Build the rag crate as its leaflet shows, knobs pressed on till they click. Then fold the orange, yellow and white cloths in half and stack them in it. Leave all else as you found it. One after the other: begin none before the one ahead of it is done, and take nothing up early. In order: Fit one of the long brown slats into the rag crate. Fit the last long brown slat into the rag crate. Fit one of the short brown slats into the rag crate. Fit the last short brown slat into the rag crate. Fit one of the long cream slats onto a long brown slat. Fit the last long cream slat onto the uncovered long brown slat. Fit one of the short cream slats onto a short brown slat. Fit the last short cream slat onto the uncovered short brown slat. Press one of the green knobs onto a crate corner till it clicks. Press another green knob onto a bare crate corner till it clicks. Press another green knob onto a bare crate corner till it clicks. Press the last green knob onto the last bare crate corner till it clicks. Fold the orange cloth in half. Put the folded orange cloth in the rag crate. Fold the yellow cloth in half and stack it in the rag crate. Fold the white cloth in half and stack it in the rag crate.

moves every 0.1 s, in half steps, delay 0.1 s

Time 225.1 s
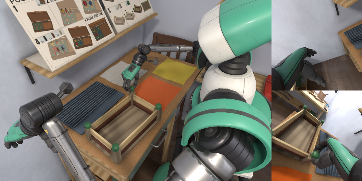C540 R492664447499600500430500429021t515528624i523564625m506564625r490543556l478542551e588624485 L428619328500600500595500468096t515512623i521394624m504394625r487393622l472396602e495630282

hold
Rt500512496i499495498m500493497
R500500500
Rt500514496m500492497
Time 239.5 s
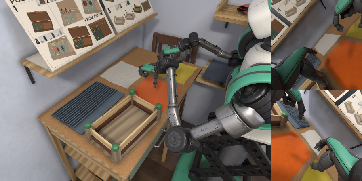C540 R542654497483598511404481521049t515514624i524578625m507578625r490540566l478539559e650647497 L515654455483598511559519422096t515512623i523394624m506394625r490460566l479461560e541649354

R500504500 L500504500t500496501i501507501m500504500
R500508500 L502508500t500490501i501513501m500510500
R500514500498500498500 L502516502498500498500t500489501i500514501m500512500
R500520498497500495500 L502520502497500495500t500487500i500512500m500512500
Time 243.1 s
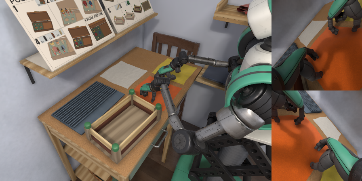C540 R541691496500600501403500524049t515514624i524578625m507578625r490540566l478539559e649653490 L518692458500600501559501419049t515485624i524421625m507421625r490459566l478461560e549655355

R500504500
L500502500
R500504500m499501500
hold
Ri500501500
Rt500501500
Rt500503500i500498500m500498500 Lt500497500i500503500m500503500
Rt500509500i500492500m500492500 Lt500491500i500508500m500509500
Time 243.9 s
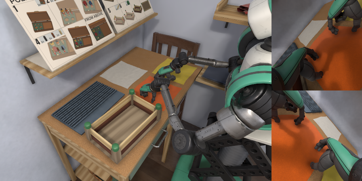C540 R541691496500600501403500524049t515514624i524578625m506578625r490540566l478539559e649653490 L518693458500600501559501419049t515485624i524422625m507421625r490459566l478461560e549655355

Rt500512500i500488500m500488500 L500504500t500488500i500512500m500512500
R502504500t501502500i500498500m500498500 Lt501491499i499504499m499503499l500500499
Rt502516497i499493499m500494498r500500498l500500499 Lt502475494i499511498m499510497r500500497l501500497
Rt503531490i498485496m500487495r500500497l501500497 Lt504462486i498517495m499516493
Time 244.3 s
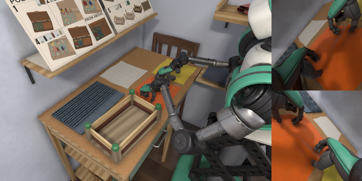C540 R541691496500600501403500524035t515522624i524571625m506571625r490540566l478539559e649653490 L519693458500600501559500419032t515478624i523431625m506430625r490459566l478461560e549655355

Rt505540484i498479494m499481493 Lt504464485i498518495m499518494r500500497l501499497
Ri498482494m499485494r500500497 Lt499514505i501496502m500496503r500500502l500500502
Rt501513495i499489497m500492498r500500497l501500498 Lt498514507i501496502m501495504r500500502l500500502
Rt500506499i499493499m500496500l501500498 Lt498523508i502490503m501490504
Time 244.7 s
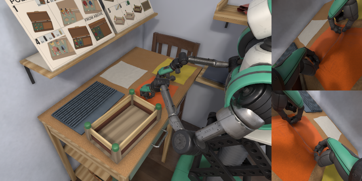C540 R541692496500600501403500524000t517547618i523560623m505557621r490540562l479539556e649653490 L518693458500600501559501419007t516461622i523440624m506438624r490460565l479461559e550655355

Rt499499501i499496500m500499501r500500497l500500498 Li501491503r500500501l500500501
Rt499497502i500496500m500499501l500500498 Lt499509502i501491502m500496501
Rt498495503i500497500r500500497l500500498 Lt499507502i501492502
Rt498494503i500498500m501500501l500501498 Lt500503501
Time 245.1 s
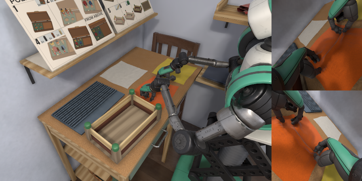C540 R541691496500600501403500524000t517544620i523558624m506557623r491540559l479540554e649653490 L518693458500600501559501419022t515471624i524434625m506434625r490460566l479461560e550655355

R500500500r499501499 L500500500t500503501i501494501
Rm500500501l500501499 Lt500503500
Rr499502500l500501500 Lt500503500
hold
Li500498500
Rt500498501m500501500 Lt500505500i500495499m500496500
